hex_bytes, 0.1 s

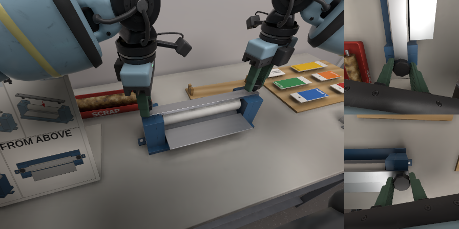R 226 255 374, 0 100 1, 87 0 49, 32. L -62 256 287, 0 100 1, 0 1 -100, 32. Base. Head -16 45. Camera 390, 0 70 71, 100 0 0

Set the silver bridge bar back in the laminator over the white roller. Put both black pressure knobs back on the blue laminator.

7FF8008007FE80B9E7CBC8008008007F78039E8CBD800800800800800
